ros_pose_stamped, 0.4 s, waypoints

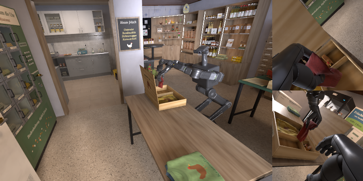R 479 -337 1003, 30 43 -85, 48 70 53, 62, tips 15 8 124, 21 85 125, 4 85 125, -12 86 121, -28 88 109. L 611 -74 994, 6 -1 -100, -99 16 -6, 12, tips 16 -32 124, 21 -58 125, 4 -60 125, -12 -55 122, -28 -56 109. Base. Camera 1287 1253 1543, -24 -88 -42, -96 29 -6
right_pose: {position: {x: 0.4786, y: -0.3371, z: 1.0029}, orientation: {x: 0.286, y: 0.918, z: 0.262, w: 0.082}}
right_gripper: {position: 0.0622}
right_thumb: {thumb_x: 0.0147, thumb_y: 0.0081, thumb_z: 0.1243}
right_index: {index_x: 0.0209, index_y: 0.0852, index_z: 0.1253}
right_middle: {middle_x: 0.0045, middle_y: 0.0853, middle_z: 0.1249}
right_ring: {ring_x: -0.0124, ring_y: 0.0857, ring_z: 0.1215}
right_little: {little_x: -0.0278, little_y: 0.0881, little_z: 0.1095}
left_pose: {position: {x: 0.6109, y: -0.0737, z: 0.9944}, orientation: {x: -0.649, y: 0.760, z: -0.025, w: 0.019}}
left_gripper: {position: 0.0123}
left_thumb: {thumb_x: 0.0159, thumb_y: -0.0319, thumb_z: 0.1236}
left_index: {index_x: 0.0214, index_y: -0.0582, index_z: 0.1249}
left_middle: {middle_x: 0.0043, middle_y: -0.0602, middle_z: 0.1247}
left_ring: {ring_x: -0.0124, ring_y: -0.0555, ring_z: 0.1221}
left_little: {little_x: -0.0281, little_y: -0.0565, little_z: 0.1092}
base: {forward: 0.0000, left: 0.0000, turn_left: 0.000}

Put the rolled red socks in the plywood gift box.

right_pose: {position: {x: 0.4787, y: -0.3367, z: 1.0030}, orientation: {x: 0.285, y: 0.918, z: 0.262, w: 0.082}}
right_gripper: {position: 0.0621}
right_thumb: {thumb_x: 0.0151, thumb_y: 0.0073, thumb_z: 0.1242}
right_index: {index_x: 0.0210, index_y: 0.0844, index_z: 0.1255}
right_ring: {ring_x: -0.0123, ring_y: 0.0856, ring_z: 0.1220}
right_little: {little_x: -0.0277, little_y: 0.0883, little_z: 0.1094}
left_pose: {position: {x: 0.6140, y: -0.0737, z: 0.9841}, orientation: {x: -0.640, y: 0.767, z: -0.032, w: 0.028}}
left_gripper: {position: 0.0000}
left_thumb: {thumb_x: 0.0153, thumb_y: -0.0353, thumb_z: 0.1228}
left_index: {index_x: 0.0213, index_y: -0.0560, index_z: 0.1242}
left_middle: {middle_x: 0.0043, middle_y: -0.0591, middle_z: 0.1243}
left_ring: {ring_x: -0.0124, ring_y: -0.0551, ring_z: 0.1220}
left_little: {little_x: -0.0280, little_y: -0.0569, little_z: 0.1092}
base: {forward: -0.0001, left: -0.0005, turn_left: 0.000}
